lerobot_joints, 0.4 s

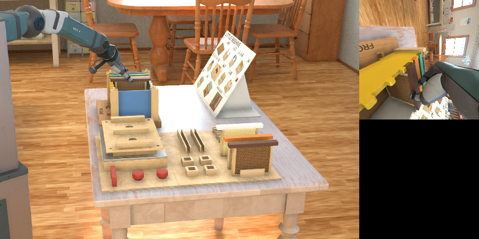R joints 71 80 37 11 -58, 310 -796 156, -35 -56 -75, 88 -48 -5, 7, tips 16 31 125, 15 60 126, 6 45 62. Torso joints 716. Base. Camera -1370 413 804, 70 -61 -37, -65 -76 2
{"j1.pos": 71.1, "j2.pos": 80.3, "j3.pos": 37.5, "j4.pos": 11.0, "j5.pos": -57.8, "grip.pos": 7, "thumb_x.pos": 15.5, "thumb_y.pos": 30.6, "thumb_z.pos": 124.6, "index_x.pos": 15.4, "index_y.pos": 60.3, "index_z.pos": 125.8, "middle_x.pos": 6.4, "middle_y.pos": 45.0, "middle_z.pos": 62.2, "t1.pos": 716.3, "forward.pos": 0.0, "left.pos": 0.0, "turn_left.pos": 0.0}

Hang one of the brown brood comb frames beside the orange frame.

{"j1.pos": 71.2, "j2.pos": 80.6, "j3.pos": 37.0, "j4.pos": 11.3, "j5.pos": -57.9, "grip.pos": 13, "thumb_x.pos": 15.4, "thumb_y.pos": 26.4, "thumb_z.pos": 124.7, "index_x.pos": 14.5, "index_y.pos": 65.3, "index_z.pos": 125.7, "middle_x.pos": 6.3, "middle_y.pos": 45.1, "middle_z.pos": 62.2, "t1.pos": 716.1, "forward.pos": 0.1, "left.pos": 0.0, "turn_left.pos": 0.0}
